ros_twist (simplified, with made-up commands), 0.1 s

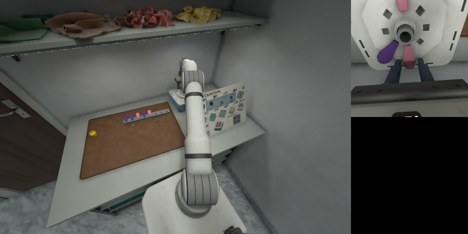R 781 -285 120, 23 1 -97, -5 100 0, 35. Base. Camera -4 117 706, 61 -28 -74, -41 -91 0

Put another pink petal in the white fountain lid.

twist: {linear: {x: -0.020, y: 0.080, z: 0.089}, angular: {x: -0.04, y: 0.12, z: 0.00}}
gripper: {position: 0.035}
cmd_vel: {linear: {x: 0.000, y: 0.000}, angular: {z: 0.00}}
